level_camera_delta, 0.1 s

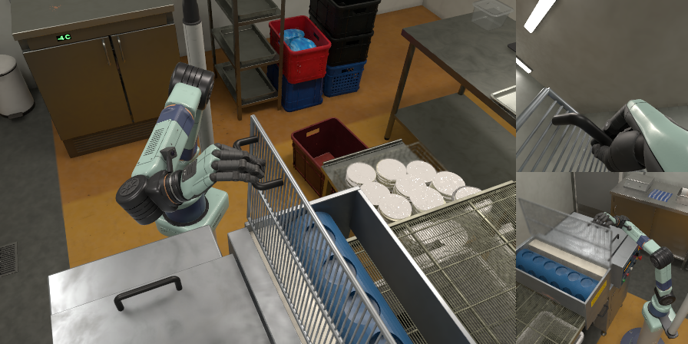R -3 576 555, 98 17 2, 17 -98 -7, 0, tips 16 43 124, 22 50 126, 7 45 124, -12 58 121, -27 62 109. Camera 2005, 0 73 69, 100 1 0

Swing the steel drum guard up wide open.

R458505483505500487500t502531484i497478488m498494496r500497499l501499500
